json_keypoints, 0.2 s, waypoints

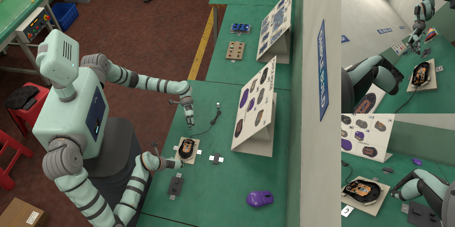R 377 -20 64, 18 55 -82, 96 -30 2, 0, tips 13 32 105, 13 47 106, 5 37 58. L 420 167 76, 7 -55 -83, -32 78 -54, 0, tips 18 -37 68, 15 -40 104, 5 -36 62. Base. Camera 529 -684 1238, -14 62 -77, 99 7 -13
{"right": {"points": [355.0, -86.0, 162.4, 367.6, -17.4, 64.2, 386.7, -23.3, 64.6], "thumb": [13.0, 31.5, 104.8], "index": [13.4, 47.3, 105.7], "middle": [5.4, 36.5, 58.1]}, "left": {"points": [411.6, 233.4, 175.7, 416.8, 175.2, 70.4, 423.2, 159.6, 81.2], "thumb": [18.1, -37.3, 67.5], "index": [14.6, -40.3, 104.3], "middle": [5.0, -36.3, 62.3]}, "base": [0.0, 0.0, 0.000]}

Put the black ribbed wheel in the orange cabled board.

{"right": {"points": [365.5, -36.3, 164.9, 378.4, 32.3, 66.8, 397.4, 26.4, 67.2], "thumb": [13.1, 36.1, 103.5], "index": [14.7, 42.2, 104.4], "middle": [5.3, 36.5, 57.9]}, "left": {"points": [411.4, 233.3, 175.7, 416.8, 175.0, 70.5, 423.2, 159.4, 81.4], "thumb": [18.9, -36.8, 67.3], "index": [14.6, -39.9, 104.2], "middle": [4.9, -35.9, 62.7]}}
